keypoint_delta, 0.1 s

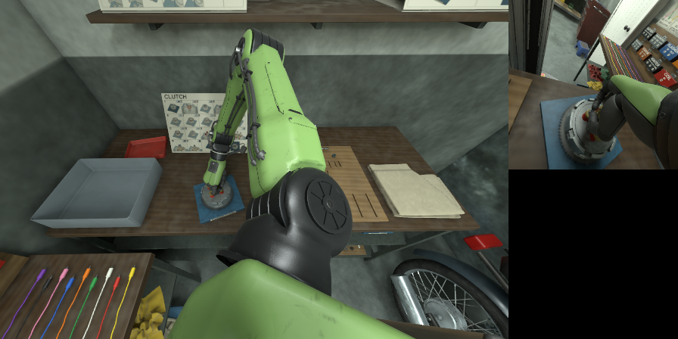R -140 594 361, 0 100 -1, -40 -1 -92, 0, tips 18 35 106, 19 56 108, 7 44 64, -10 43 57. Base. Head -66 52. Camera 690, 0 79 61, 100 0 0

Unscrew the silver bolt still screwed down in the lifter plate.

R501500500501500505497500496t500498500i500505500m500499502r500499502
